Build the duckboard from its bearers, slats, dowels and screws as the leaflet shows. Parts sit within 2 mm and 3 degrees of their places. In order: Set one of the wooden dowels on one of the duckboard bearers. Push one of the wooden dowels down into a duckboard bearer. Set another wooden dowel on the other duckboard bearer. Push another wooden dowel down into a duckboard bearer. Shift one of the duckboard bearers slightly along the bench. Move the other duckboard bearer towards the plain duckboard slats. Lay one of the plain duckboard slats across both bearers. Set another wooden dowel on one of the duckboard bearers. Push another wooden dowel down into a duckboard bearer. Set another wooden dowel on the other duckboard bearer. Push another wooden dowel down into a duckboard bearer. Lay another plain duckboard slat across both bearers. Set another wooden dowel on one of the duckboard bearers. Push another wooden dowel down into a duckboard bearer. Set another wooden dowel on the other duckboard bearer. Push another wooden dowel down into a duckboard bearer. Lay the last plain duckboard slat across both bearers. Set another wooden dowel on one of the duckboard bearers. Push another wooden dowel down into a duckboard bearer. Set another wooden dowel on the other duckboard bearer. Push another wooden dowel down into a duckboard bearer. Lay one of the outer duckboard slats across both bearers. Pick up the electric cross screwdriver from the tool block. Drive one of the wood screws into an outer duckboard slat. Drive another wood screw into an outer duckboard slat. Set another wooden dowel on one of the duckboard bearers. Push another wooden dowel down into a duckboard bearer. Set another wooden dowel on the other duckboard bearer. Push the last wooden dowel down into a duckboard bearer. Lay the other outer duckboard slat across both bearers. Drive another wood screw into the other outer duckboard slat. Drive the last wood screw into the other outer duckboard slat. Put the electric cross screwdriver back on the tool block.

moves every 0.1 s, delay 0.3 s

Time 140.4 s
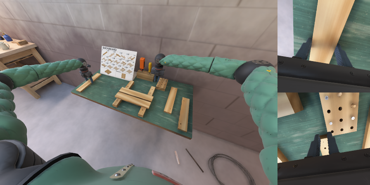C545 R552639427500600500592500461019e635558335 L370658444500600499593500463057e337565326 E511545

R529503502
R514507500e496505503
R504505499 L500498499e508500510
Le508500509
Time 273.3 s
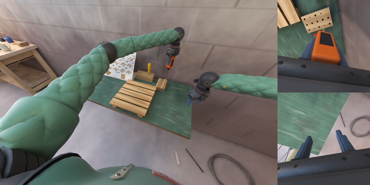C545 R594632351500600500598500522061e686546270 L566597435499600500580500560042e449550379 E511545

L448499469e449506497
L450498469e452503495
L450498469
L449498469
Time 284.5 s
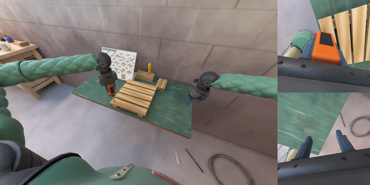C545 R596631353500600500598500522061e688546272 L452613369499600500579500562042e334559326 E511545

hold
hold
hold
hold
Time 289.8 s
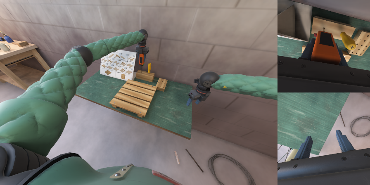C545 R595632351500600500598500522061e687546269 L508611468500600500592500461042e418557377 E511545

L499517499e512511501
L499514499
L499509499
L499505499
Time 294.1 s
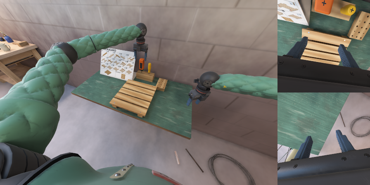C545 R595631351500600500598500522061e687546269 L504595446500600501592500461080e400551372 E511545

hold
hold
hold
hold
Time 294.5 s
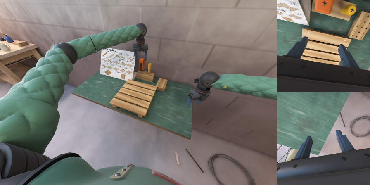C545 R595631351500600500598500522061e687546269 L504595446500600501592500461080e400551372 E511545

hold
hold
hold
hold
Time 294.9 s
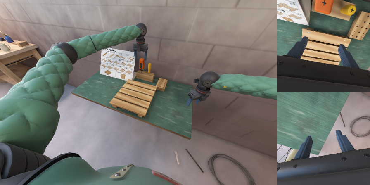C545 R595631351500600500598500522061e687546269 L504595446500600501592500461080e400551372 E511545

done
